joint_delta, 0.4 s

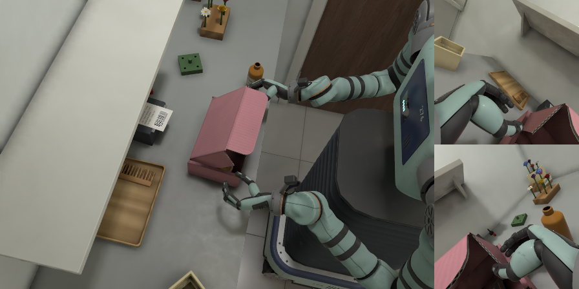R joints -7 18 -27 125 -20 -48 148, 438 -138 117, 73 65 -21, 62 -76 -21, 23, tips 13 19 104, 17 54 105, 3 55 104. L joints -6 18 -28 124 -21 -48 148, 438 131 116, 72 -66 -21, -62 -75 20, 25, tips 14 -15 105, 19 -53 105, 3 -53 104. Torso joints 236. Base. Camera 444 496 982, 5 -47 -88, -98 -21 5

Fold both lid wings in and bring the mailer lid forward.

R496512503504507509501486t501515497i500499500m500500500 L498513502504506507504494t499492499i500497500m500498501 B500500500
